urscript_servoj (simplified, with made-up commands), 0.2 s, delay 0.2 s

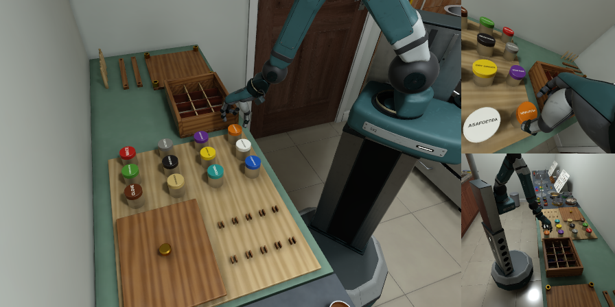R joints 74 33 130 -20 9, 207 -451 104, 9 2 -100, 14 -99 0, 41, tips 15 8 125, 15 85 125, 7 43 74. Torso joints 750. Base. Camera 921 7 767, -60 -40 -70, -56 83 1
servoj([1.2993, 0.5767, 2.2624, -0.3457, 0.1603])
rq_move(146)
set_thumb([0.015, 0.008, 0.125])
set_index([0.015, 0.085, 0.125])
set_middle([0.007, 0.043, 0.074])
set_torso([0.750])
set_base([0.000, 0.000, 0.0000])

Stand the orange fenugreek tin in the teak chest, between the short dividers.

servoj([1.3016, 0.6491, 2.2490, -0.4049, 0.1588])
rq_move(160)
set_thumb([0.015, 0.012, 0.125])
set_index([0.015, 0.082, 0.125])
set_middle([0.007, 0.044, 0.074])
set_base([0.000, 0.000, -0.0001])
